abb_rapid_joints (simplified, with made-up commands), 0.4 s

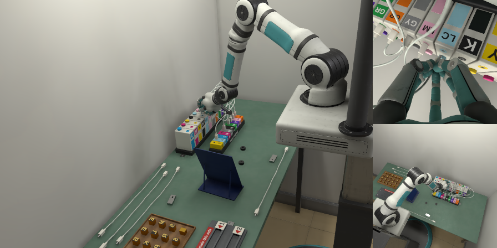R joints 25 56 107 2 -38 -69, 669 -284 971, 73 -36 -59, 61 74 30, 9, tips 0 -12 148, 7 -2 142, 7 11 149, -5 11 144, -10 -5 143. Torso joints 866. Base. Camera -82 1171 1775, 45 -76 -48, -88 -46 -10
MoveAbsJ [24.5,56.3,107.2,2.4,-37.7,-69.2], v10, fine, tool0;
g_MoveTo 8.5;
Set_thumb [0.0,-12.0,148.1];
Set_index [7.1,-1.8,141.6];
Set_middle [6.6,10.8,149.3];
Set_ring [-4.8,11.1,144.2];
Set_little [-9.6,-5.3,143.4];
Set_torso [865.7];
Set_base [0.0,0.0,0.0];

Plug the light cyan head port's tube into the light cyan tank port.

MoveAbsJ [24.5,58.3,107.0,2.5,-41.0,-69.3], v30, fine, tool0;
g_MoveTo 0.0;
Set_thumb [0.0,2.5,139.6];
Set_index [1.5,-0.4,138.5];
Set_middle [-5.8,-7.7,135.8];
Set_ring [-0.3,0.7,137.9];
Set_little [-2.7,-0.4,138.6];
